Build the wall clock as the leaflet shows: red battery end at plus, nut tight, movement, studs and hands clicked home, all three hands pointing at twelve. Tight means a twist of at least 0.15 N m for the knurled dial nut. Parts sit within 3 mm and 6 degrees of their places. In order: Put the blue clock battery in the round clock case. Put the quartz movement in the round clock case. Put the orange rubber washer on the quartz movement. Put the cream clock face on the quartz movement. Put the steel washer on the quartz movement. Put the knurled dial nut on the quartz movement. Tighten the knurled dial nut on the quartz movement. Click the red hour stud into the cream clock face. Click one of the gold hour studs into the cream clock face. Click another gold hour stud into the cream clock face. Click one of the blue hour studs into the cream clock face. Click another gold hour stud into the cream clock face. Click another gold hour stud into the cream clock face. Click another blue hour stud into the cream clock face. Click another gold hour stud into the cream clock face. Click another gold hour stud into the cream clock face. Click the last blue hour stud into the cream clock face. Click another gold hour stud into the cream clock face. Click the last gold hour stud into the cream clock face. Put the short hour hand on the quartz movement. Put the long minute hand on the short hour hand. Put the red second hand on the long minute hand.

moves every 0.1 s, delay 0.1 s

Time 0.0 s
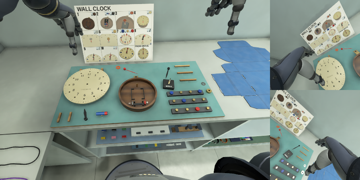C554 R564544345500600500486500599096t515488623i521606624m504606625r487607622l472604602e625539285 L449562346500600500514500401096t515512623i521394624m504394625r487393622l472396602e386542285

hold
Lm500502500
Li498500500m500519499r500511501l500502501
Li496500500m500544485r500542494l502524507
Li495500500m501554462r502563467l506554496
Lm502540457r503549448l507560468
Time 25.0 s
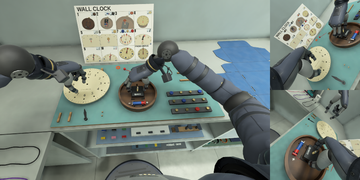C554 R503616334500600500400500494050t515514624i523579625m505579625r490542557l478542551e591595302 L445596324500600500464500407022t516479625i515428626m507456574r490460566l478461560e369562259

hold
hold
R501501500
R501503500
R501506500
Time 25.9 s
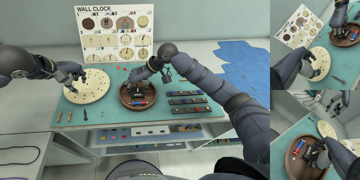C553 R503619335499600500400499494050t515514624i523579625m505579625r490543556l478542551e592596302 L445596324500600500464500407022t516479625i515428626m507456574r490460566l478461560e369562260

R500502500
R500501501
R499501501
R499501500
R499501499
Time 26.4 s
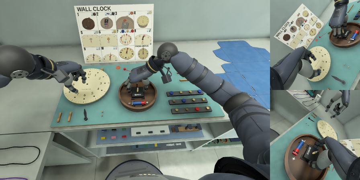C553 R503618335499600500400499494050t515514624i523579625m506579625r490543556l478542551e591596302 L445596324500600500464500407022t516479625i515428626m507456574r490460566l478461560e369562260

R499501498
R500501498
R502501498
R502501499
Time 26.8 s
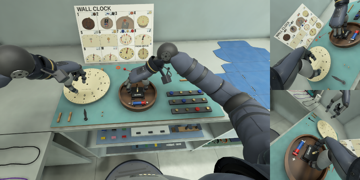C554 R503618334499600500400499494050t515514624i523579625m505579625r490543556l478542551e592596302 L445596324500600500464500407022t516479625i515428626m507456574r490460566l478461560e369562259

R502502500
R502501501
hold
R500502501
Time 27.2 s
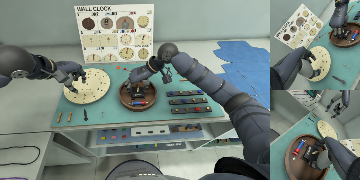C554 R503619335499600500400499494050t514514624i523579625m505579625r490543556l478542551e592596302 L445596324500600500464500407022t516479625i515428626m507456574r490460566l478461560e369562259

R499502500
hold
hold
hold
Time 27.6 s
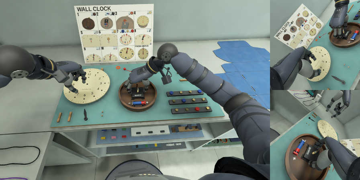C554 R503619335500600500400500494050t515514624i523579625m505579625r490543556l478542551e592596302 L445596324500600500464500407022t516479625i515428626m507456574r490460566l478461560e369562259

hold
R500506500
R500512500
R500516499
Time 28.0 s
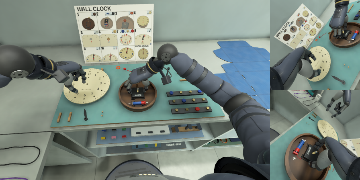C553 R503620335499600500400499494050t515514624i523579625m505579625r490543556l478542551e592596302 L445596324500600500464500407022t516479625i515428626m507456574r490460566l478461560e369562260

R500521499
R501521500 L499501502500500500500
hold
hold
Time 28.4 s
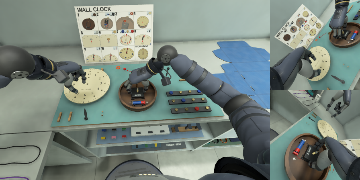C553 R503620336498600502400498494050t514513624i523577625m505578623r490543556l478542551e592597302 L445596324500600500464500407022t516479625i515428626m507456574r490460566l478461560e368562260

hold
Li500498500
Lt499507501i499490501
Lt499519501i499478501
Lt500528499i500473499
Lt500525497i501478497
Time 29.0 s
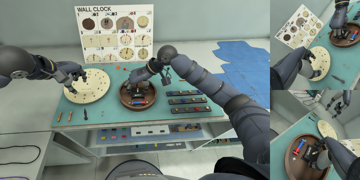C553 R503620336498600502400498494050t514513624i523577625m505578623r490543556l478542551e592597302 L445596324500600500464500407036t515487626i514416627m507456574r490460566l478461560e368562260

hold
hold
hold
hold
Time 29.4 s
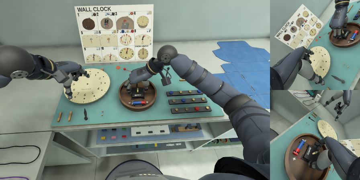C553 R503620336498600502400498494050t514513624i523577625m505578623r490543556l478542551e592597302 L445596324500600500464500407070t515511623i515396624m507456574r490460566l478461560e368562260

R501508500t503532493i499486498m500487498 L506506516t501494501i500502501
R501498500t501514499i500494500m500494500 L513512529500501500500t501485501i500511501
R501496501t500499500i500499500m500500499 L519517540t500485499i500512501
R501496500t500498500i500501500m500501499 L523517544500502500500t500487494i500511496e524510536
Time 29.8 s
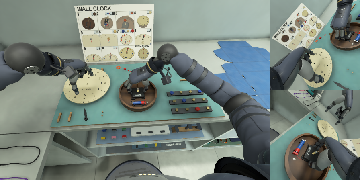C554 R503619334500600500400500494051t515512624i523579625m505579625r490543556l478542551e592596301 L449599331500600500463500407056t516501624i515405626m507456574r490460566l478461560e372564264

Rt500497500i500502500m500502499 L525518546t500488486i500510489e528509537
R501495499t500496500i500503500m500503500 L525519548501502500500t501490485i501512483e530509535
R501485500500501500500t500494500i500506500m500507501r500498504l500499503 L525521549501502500500t501490489i501510487
R502473501500504500500t500497500m501506501r500499503 L525520550t500495495
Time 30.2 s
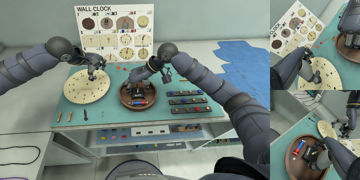C554 R503618334500600500400500494059t515508624i523582626m505582624r490543556l478542551e592596302 L459607352500600499460499408032t516485610i516421611m507456574r490460566l478461560e383568280

R511464500500512500500m501502501r500498506l501498506 L524520548501501500500i500503498
R524463498500521500500t500501500i501501500r500500504l500499503 L523519545501502500500t500499499
R539473497500526500500m500499500r500500504l500500503 L521517540t500496499i500504499m500501499r500500499l500500499
R549485497500527500500r500500502l500500502 L518515535501501500500t500499500i500502500m500501500r500501500
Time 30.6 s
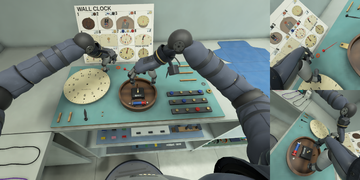C554 R510603334500600500401500517064t515507624i524586625m506586625r490541562l478540557e597590302 L470615372500600499458499409025t516481606i516425607m507456574r490460566l478461560e400572293

R554492497500526500500r500500502 L513516526t500496499i500505499m500500498r500500499l501500498
R554494497499526500500 L508516517t500501500i500499500m499500500r500500501l501500501
R553494497499527500500r500499501l501500501e545473457 L503511509502500500500
R553493497500527500500r500499501 L501505503m500500501l500500501
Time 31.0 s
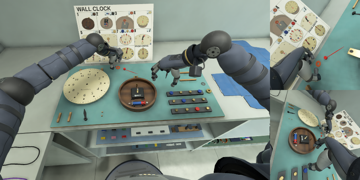C554 R530599333499600500413500550064t515507624i524586626m506586625r490541564l478540558e616584288 L474621381500600499458499409020t516478606i517429607m506456573r490460565l479461559e411575299

R551494497500525499500r500499501
R547495497500523499500l500499501
R541495499500520500500r500500501
R534496499500516500500
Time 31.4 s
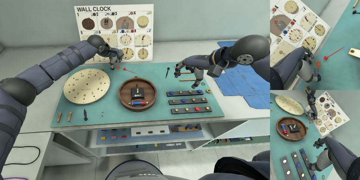C554 R555597332500600501441499581064t515507624i524586626m506586625r490540566l479539560e632568269 L475623383500600500458500409023t516480606i517426607m506456574r490460566l479461560e412575299

R520498499500510500500
R507499499
R502500500499501499500
hold
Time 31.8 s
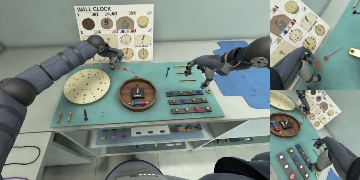C553 R562596332500600500452499587064t515507624i524586626m506586625r490540566l479539560e636554259 L475623383500600500458500409023t516480606i517426607m506456574r490460566l479461560e412575299

R500501500500500500500
hold
hold
R500500500
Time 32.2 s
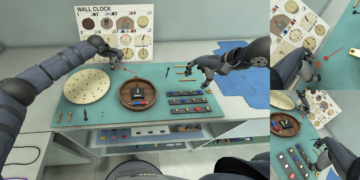C554 R562596332500600500452500588064t515507624i524586626m506586625r490540566l479539560e636554259 L475623383500600500458500409023t516480606i517426607m506456574r490460566l479461560e412575299

L500502501t501496500i501504500
L500508501t501495500
L499514501i500505500
L499515501t500497500i500504500
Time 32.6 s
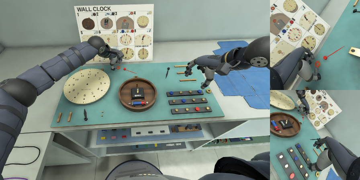C554 R562596332500600500452500588064t515507624i524586626m506586625r490540566l479539560e636554259 L475625383500600500457500409018t517476606i517430607m506456574r490460566l479461560e412576299

L500512501i500504500
L500507500t500498500i500504500
Lt500498500i500504500
Lt501497500i501504501
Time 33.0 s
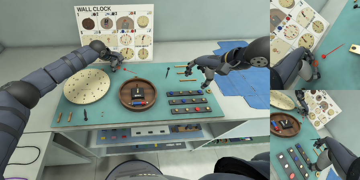C554 R562596332500600500452500588064t515507624i524586626m506586625r490540566l479539560e636554259 L474629383500600500458500409013t517474606i518435607m506456574r490460566l479461560e413578299

Lt501496500i501504501
Li500504500
Lt500500499i500501499
Lt500497498i500503498m500500499r500500498l500500499
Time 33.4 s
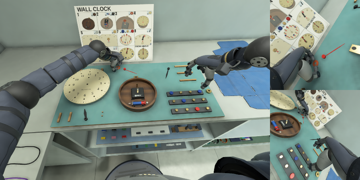C554 R562596332500600500452500588064t515507624i524586626m506586625r490540566l479539560e636554259 L474629383500600501458501409010t517471607i518437608m506456574r490460566l479461560e413578299

Lt500495497i501506497m500500497r500500497l501500497
Lt500494498r500500497
L500500500t500494498i501508498m500500497r500500497l501500497
L500492500m500500497r500500497e498492502
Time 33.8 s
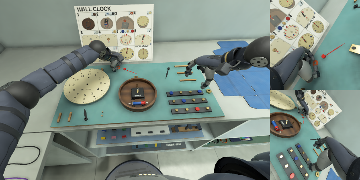C554 R562596332500600500452500588064t515507624i524586626m506586625r490540566l479539560e636554259 L474629383500600500458500409009t517470606i518437607m506456571r490460563l479461557e413578299

L500481499m500500497r500500497l500500498
L503467494t501493497m500500497r500500497l500500498
L508461485
L517468469i501507496m500500497r500499497l500499498
